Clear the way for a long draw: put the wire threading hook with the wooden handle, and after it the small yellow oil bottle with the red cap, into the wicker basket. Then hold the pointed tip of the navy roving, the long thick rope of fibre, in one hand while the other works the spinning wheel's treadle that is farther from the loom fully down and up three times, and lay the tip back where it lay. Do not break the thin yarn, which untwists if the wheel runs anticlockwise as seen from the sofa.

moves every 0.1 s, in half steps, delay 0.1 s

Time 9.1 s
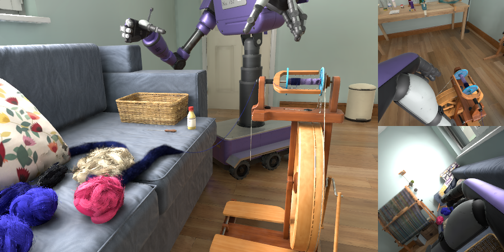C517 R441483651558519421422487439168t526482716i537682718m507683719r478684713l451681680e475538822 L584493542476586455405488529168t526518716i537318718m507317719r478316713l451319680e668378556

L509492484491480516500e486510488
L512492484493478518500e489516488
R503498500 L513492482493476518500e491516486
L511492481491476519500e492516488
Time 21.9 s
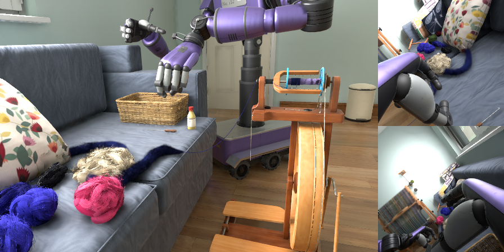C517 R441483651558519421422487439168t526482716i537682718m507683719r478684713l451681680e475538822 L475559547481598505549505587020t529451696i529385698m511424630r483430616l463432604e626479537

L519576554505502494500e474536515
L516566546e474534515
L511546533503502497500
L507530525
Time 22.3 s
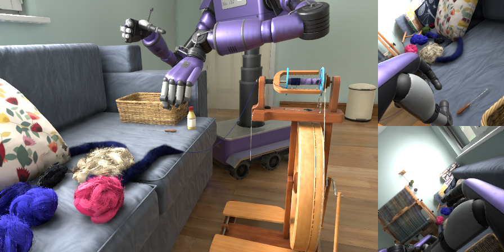C517 R441483651558519421422487439168t526482716i537682718m507683719r478684713l451681680e475538822 L479575558484598508550501587020t529451696i529385698m511424630r483430616l463432604e625486540

L505514512
L505504504501500498500
L503498500
hold
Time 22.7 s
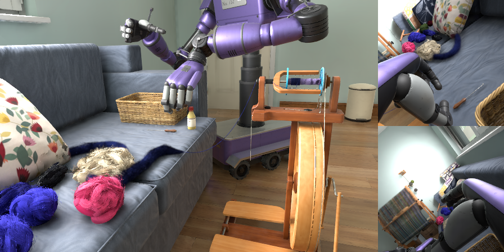C517 R441483651558519421422487439168t526482716i537682718m507683719r478684713l451681680e475538822 L479578560484598508550501586020t529451696i529385698m511424630r483430616l463432604e624488540

hold
L499504502
L497512503
L493528508
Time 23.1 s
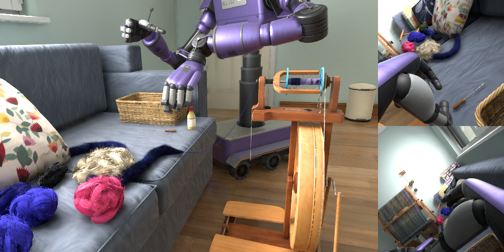C517 R441483651558519421422487439168t526482716i537682718m507683719r478684713l451681680e475538822 L479579560485598509551500586020t529451696i529385698m511424630r483430616l463432604e624488541

L491542511
L488552514
L489554512e467534519
L494552510e471530518
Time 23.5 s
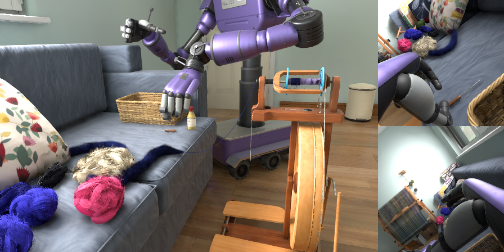C517 R441483651558519421422487439168t526482716i537682718m507683719r478684713l451681680e475538822 L477589562486599509551499586020t529451696i529385698m511424630r483430616l463432604e621493543

L495548506
L497542503
L499536504
L500526503
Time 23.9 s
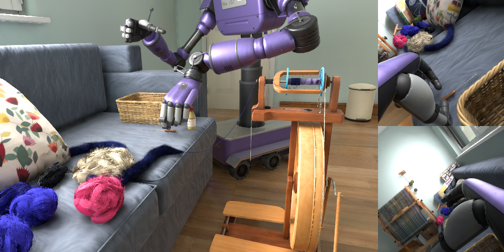C517 R441483651558519421422487439168t526482716i537682718m507683719r478684713l451681680e475538822 L476599563486599509551499586020t529451696i529385698m511424630r483430616l463432604e618497545

L502516501
L500506500
hold
hold
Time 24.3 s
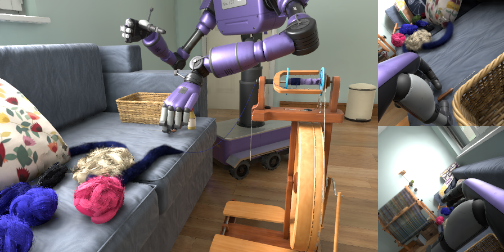C517 R441483651558519421422487439168t526482716i537682718m507683719r478684713l451681680e475538822 L475603563485598509551500586020t529451696i529385698m511424630r483430616l463432604e618500546

hold
hold
L502504501
L502508501
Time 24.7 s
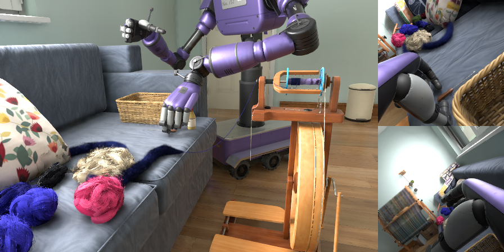C517 R441483651558519421422487439168t526482716i537682718m507683719r478684713l451681680e475538822 L475603563485598509551500586020t529451696i529385698m511424630r483430616l463432604e618500546

L502510501
L502510501
L502498501
hold
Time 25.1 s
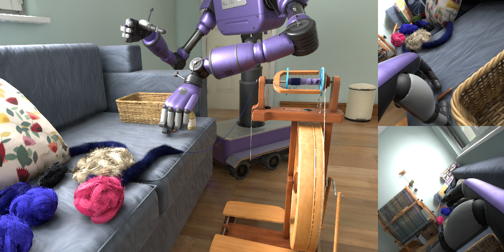C517 R441483651558519421422487439168t526482716i537682718m507683719r478684713l451681680e475538822 L475604563485598508551501586020t529451696i529386698m511424630r483430616l463432604e618501547

hold
L502498501
hold
hold
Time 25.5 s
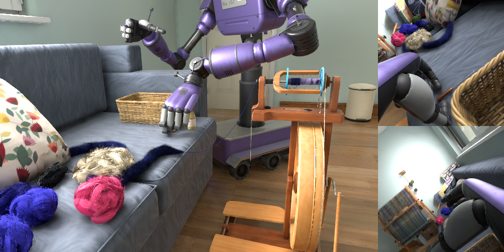C517 R441483651558519421422487439168t526482716i537682718m507683719r478684713l451681680e475538822 L475604563485598509551500586020t529451696i529385698m511424630r483430616l463432604e618501547

Lt500499500i500501500
Lt501495500i501506500
hold
Lt500496500i500506500
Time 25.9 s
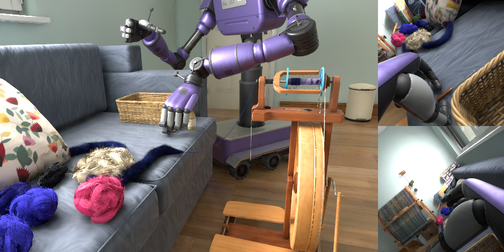C517 R441483651558519421422487439168t526482716i537682718m507683719r478684713l451681680e475538822 L475604563485598509551500586016t529448696i530388698m511424630r483430616l463432604e618501547

Lt500497500i500506500
hold
Lt500498500i501506500
Lt500497500i501506500
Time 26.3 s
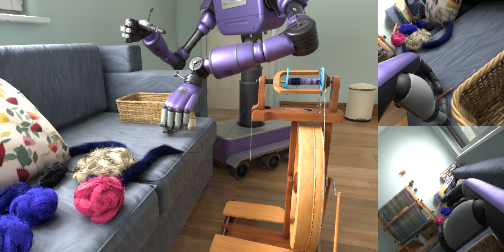C517 R441483651558519421422487439168t526482716i537682718m507683719r478684713l451681680e475538822 L475604563485598509551500586009t530444696i530394699m511424630r483430616l463432604e618501547

Lt500497500i501506500
Lt500496500i501506500
Lt500496500i501506500
Lt500496499i501506499
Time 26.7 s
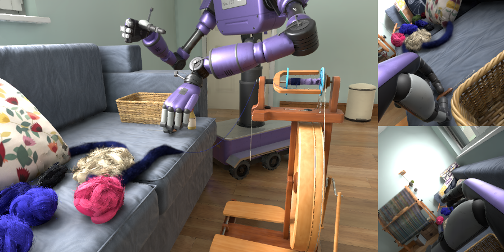C517 R441483651558519421422487439168t526482716i537682718m507683719r478684713l451681680e475538822 L475604563485598509551500586001t530440696i532401699m511424630r483430616l463432604e618501547

Lt500500499i500502499
Lt500498499i499503498m500500498r500500498l500500499
Lt501495498i500505497m500501494r500500495l500500495
Lt501494498i501507497r500500495l501499495
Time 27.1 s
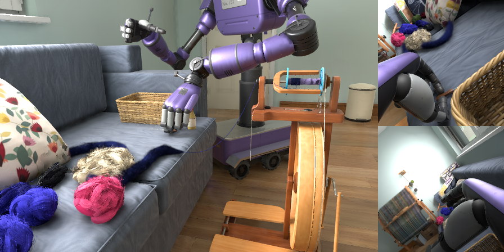C517 R441483651558519421422487439168t526482716i537682718m507683719r478684713l451681680e475538822 L475604563485598509551500586000t529439695i532404698m511424629r483430615l463432603e618501547

Lt501494498i501506497m500500494r500500495l502499496
Lt501493498i501507497m500500494r500500495l501499496
Lt501492498m500500494r499499495l501499496
Lm500500495r499499495l500499496
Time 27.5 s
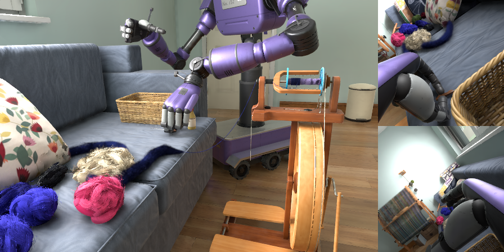C517 R441483651558519421422487439168t526482716i537682718m507683719r478684713l451681680e475538822 L475604563485598509551500586000t529438695i532405698m511425620r483430608l463430597e618501547

Lm500500495r500499495l500499496
Lm500500495r500499495l500499496
Lm500499496r500499496l500499496
Lm500498497r499498497l500499497
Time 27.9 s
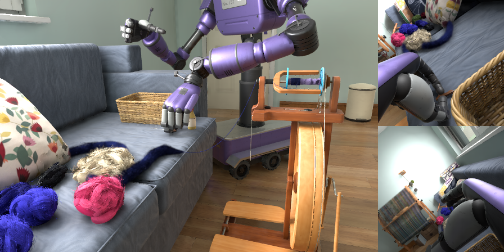C517 R441483651558519421422487439168t526482716i537682718m507683719r478684713l451681680e475538822 L475604563485598509551500586000t529437696i532405698m511424613r483429601l462429591e618501547

hold
Lm500498498r499498498l500499499
L503500500
Lr500497499
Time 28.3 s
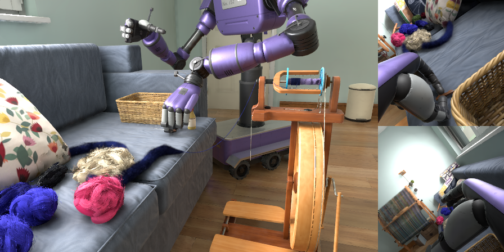C517 R441483651558519421422487439168t526482716i537682718m507683719r478684713l451681680e475538822 L475604563485598509551500586000t529437696i532405698m511422610r482427599l461427589e618501547

hold
hold
L502494501
L500488500
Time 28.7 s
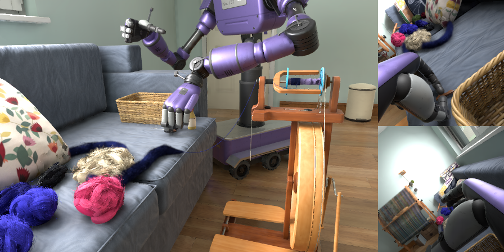C517 R441483651558519421422487439168t526482716i537682718m507683719r478684713l451681680e475538822 L475604563485598509551500586000t529437696i532405698m511421610r483424598l461427589e618501547

L500474500
L502458501
L502440501
L500430500e484476491
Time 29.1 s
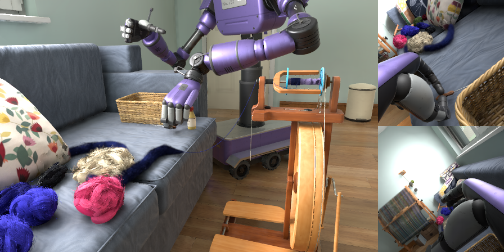C517 R441483651558519421422487439168t526482716i537682718m507683719r478684713l451681680e475538822 L475598563484598508550501586000t529436696i532406698m511421610r483424598l461427589e619499546

L500416503e482470490
L498406509503502497500e479470490
L495406524504502495500e467476495
L491418540507500492500e455484500
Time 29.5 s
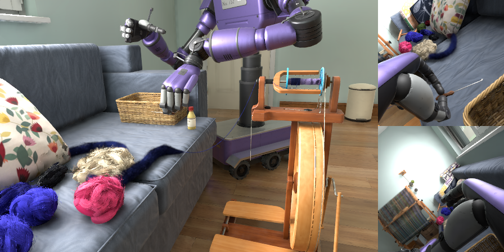C517 R441483651559519421422487439168t526482716i537682718m507683719r478684713l451681680e475538822 L475582564484598509550501586000t529436696i532406698m511421610r483424598l461427589e620492543

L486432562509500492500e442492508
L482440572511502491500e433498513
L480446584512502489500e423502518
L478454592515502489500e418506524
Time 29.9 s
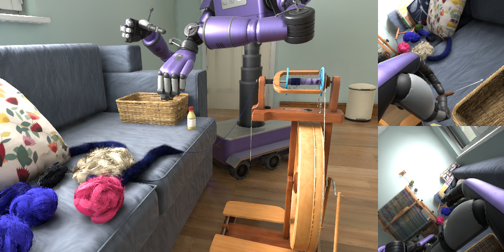C517 R441483651558519421422487439168t526482716i537682718m507683719r478684713l451681680e475538822 L472566578488598515550492586000t529436696i532406698m511421610r483424598l461427589e612489543

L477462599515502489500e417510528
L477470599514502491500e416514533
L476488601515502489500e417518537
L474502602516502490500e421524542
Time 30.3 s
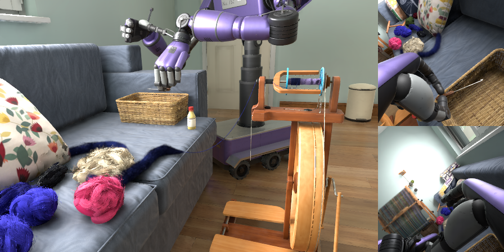C517 R441483651558519421422487439168t526482716i537682718m507683719r478684713l451681680e475538822 L468559599494597525549481585000t529436696i532406698m511421610r483424598l461427589e598490547

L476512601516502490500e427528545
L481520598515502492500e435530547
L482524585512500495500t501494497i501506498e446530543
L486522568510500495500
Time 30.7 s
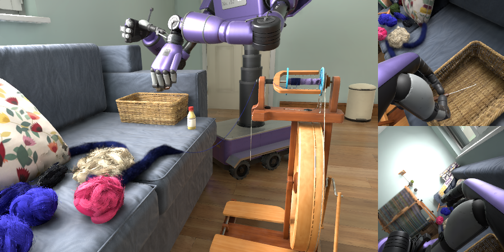C517 R441483651558519421422487439168t526482716i537682718m507683719r478684713l451681680e475538822 L463562620502593536548468582000t530435695i532407697m511421610r483424598l461427589e583494555

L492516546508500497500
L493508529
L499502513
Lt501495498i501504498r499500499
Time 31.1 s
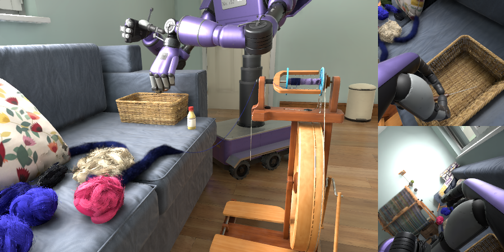C517 R441483651558519421422487439168t526482716i537682718m507683719r478684713l451681680e474538822 L461566630504592540546463580000t530435695i532408698m511421610r483424598l461427589e577498561

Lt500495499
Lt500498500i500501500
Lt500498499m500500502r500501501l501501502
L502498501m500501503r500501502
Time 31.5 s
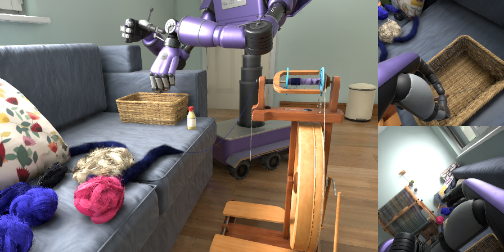C517 R441483651558519421422487439168t526482716i537682718m507683719r478684713l451681680e475538822 L461566630503592540547463580000t529435695i532407698m511421610r482425598l461427589e577499561

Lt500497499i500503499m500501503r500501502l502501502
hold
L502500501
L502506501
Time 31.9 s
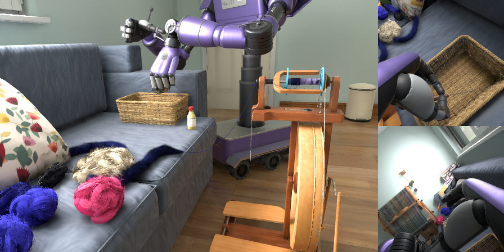C517 R441483651558519421422487439168t526482716i537682718m507683719r478684713l451681680e475538822 L461566630503592540547463580000t529434695i532407699m511423613r482426600l462428591e577499561

L502518501
L502534501
L502548504502502501500
L502560504t501496499i501505498m500500501r500500501l501500501e504524514
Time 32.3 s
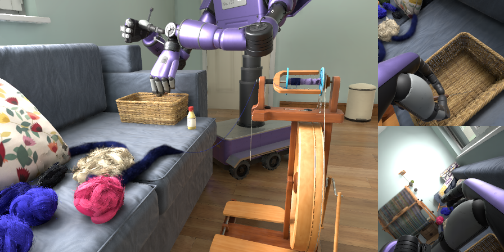C517 R441483651558519421422487439168t526482716i537682718m507683719r478684713l451681680e475538822 L461571630504591540547463580000t529434695i532407699m511423613r482426600l462428591e578500562

L502566501m500499500r500499499l500499500e504524514
L503568503t501495498i501506497m500499498r500499498l500499499
L503570503t501494498i501507497l500499498
L502562501t501493497i501507496m500499498r500499498
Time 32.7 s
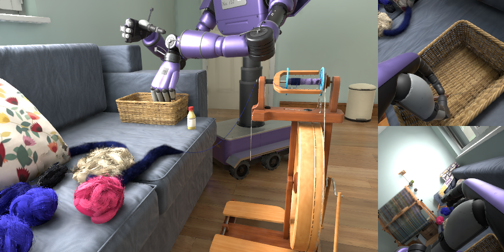C517 R441483651558519421422487439168t526482716i537682718m507683719r478684713l451681680e475538822 L461586631505591541548462579000t529434696i532407699m512422612r482425600l461428590e580505563

L503552500499500502500i501508496
L502540501
L503534500e495514512
L502524501r499500499e495508509
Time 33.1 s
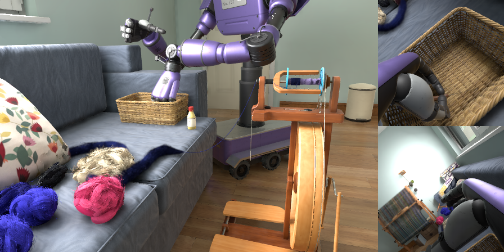C517 R441483651558519421422487439168t526482716i537682718m507683719r478684713l451681680e475538822 L461596631505591541548462579000t529434695i532407699m512421610r483425599l461427589e581510566

L503512500
L501504498
L500504500t501495499i501505497
Lt500499499i500501499
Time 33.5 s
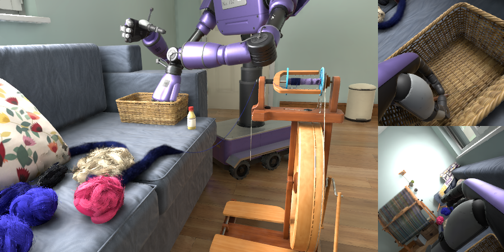C517 R441483651558519421422487439168t526482716i537682718m507683719r478684713l451681680e475538822 L461600631504591541548462579000t528434695i532407700m512421610r482425598l461427589e582511566

Lt500501500i500499500l500500501
Lt500503500i500497500l500500501
Lt500504500i499496500l501500500
Lt501507500i499490499m500500503r500501503l501501502
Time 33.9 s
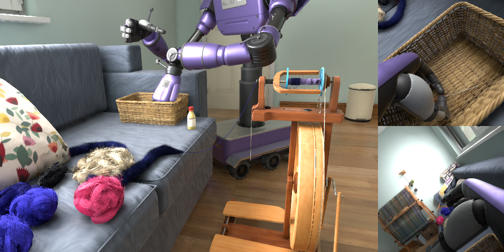C517 R441483651558519421422487439168t526482716i537682718m507683719r478684713l451681680e475538822 L461601631504591541548463579000t528436695i532405699m512421610r482425598l460427590e582511566

Lt501511501i498485499m500503507r501505506l502502506
Lt501507500i499486499m499502513r501503511l501502505
Lt500502500i498489500m499500508r500501507l502504506
Li499492501m500499507r500501504l502503506
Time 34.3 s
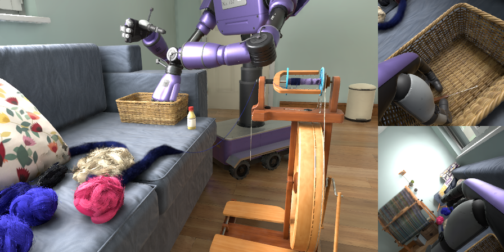C517 R441483651558519421422487439168t526482716i537682718m507683719r478684713l451681680e475538822 L461600631504592540548463580013t529446696i530392697m511424621r483429607l462430595e582511566

Lr500500504
Lm500500504r500500504l501500503
Li499497502m500500504r500500504l500500503
Lr500500503
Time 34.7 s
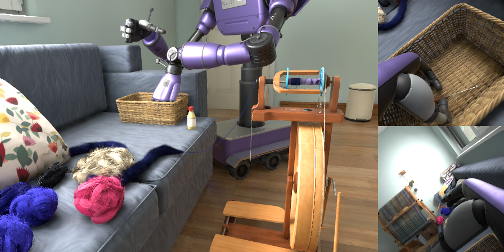C517 R441483651558519421422487439168t526482716i537682718m507683719r478684713l451681680e475538822 L461600631504592540548464580014t529445696i530389697m511423626r483429612l463433601e582511566

Li499498502m500501503r500501503l500499502
hold
hold
L504498501i499498501
L506492500i499499501
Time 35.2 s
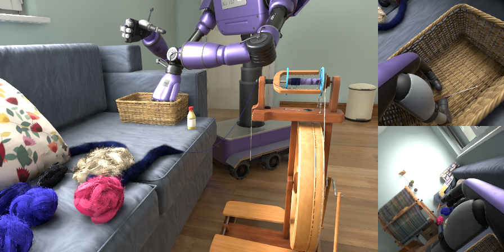C517 R441483651558519421422487439168t526482716i537682718m507683719r478684713l451681680e475538822 L461600631503592540548464580013t529445696i530389698m511424630r483430616l463432604e582511566

L504476498
L501458498i500502500
L498440496i500503499
L498430496
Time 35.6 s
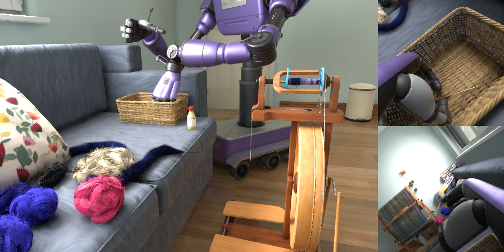C517 R441483651558519421422487439168t526482716i537682718m507683719r478684713l451681680e475538822 L461595630504591540548463580013t529445696i529388699m511424630r483430616l463432604e582510565

L500418497i500502499e478468492
L501410496e478462489
L505402488500500500500e483462486
L513404482500500500500t500505500i499496500e493464483
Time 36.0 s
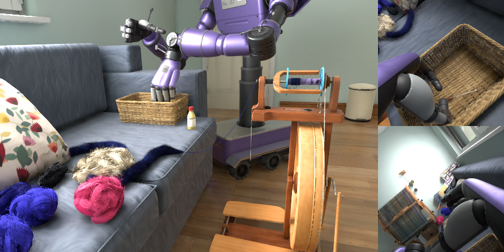C517 R441483651558519421422487439168t526482716i537682718m507683719r478684713l451681680e475538822 L461581629503592540548464580012t529445696i530390698m511424630r483430616l463432604e580503562

L528420471497498503500t500511503i498488506e513472476
L541436459496494507500t499512512i497480521e535478469
L561458442495490509500t497521522i498486519e564486460
L572470430495490512500t498512516e586486456
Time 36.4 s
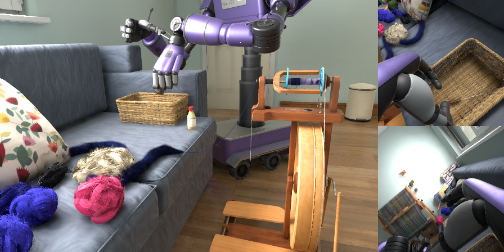C517 R441483651559519421422487439168t526482716i537682718m507683719r478684713l451681680e475538822 L466562623497593537547468583030t529455701i527376710m511424630r483430616l463432604e585496555

L576482428495490512500t498510508i500500502e596488459
L572488430494488513500t499502501e594488465
L572498433494488510500t500498499e592488471
L572506433494488510500t501497499e593488475
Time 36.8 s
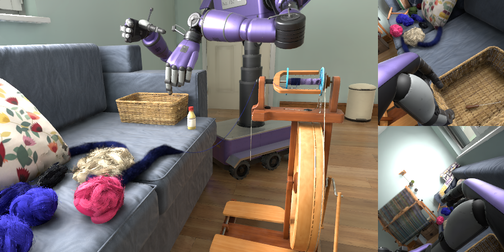C517 R441482651559519421422487439168t526482716i537682718m507683719r478684713l451681680e475538822 L478557609485593532543477587047t526470718i527369720m511424630r483430616l463432604e607493545

L573516428492488512500e599486480
L576526428491488513500e604486484
L573534431492488512500e597484489
L569538436494488513500e589484495
